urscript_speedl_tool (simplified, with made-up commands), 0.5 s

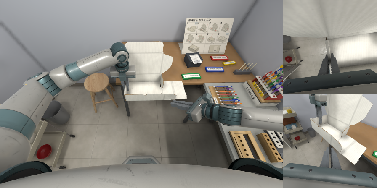R 181 578 326, -60 60 53, 70 7 72, 7. L -95 592 444, 0 100 0, 100 0 3, 9. Base. Head -1 56. Camera 1538, 0 83 56, 100 0 0

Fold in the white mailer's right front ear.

right: speedl(in_tool([0.011, 0.001, -0.013, -0.21, -0.84, 1.16]), a=5)
right: rq_move(254)
left: speedl(in_tool([0.000, 0.000, 0.000, 0.00, 0.00, 0.00]), a=5)
left: rq_move(242)
set_base([0.000, 0.000, 0.000])
set_head([0.00, 0.00])
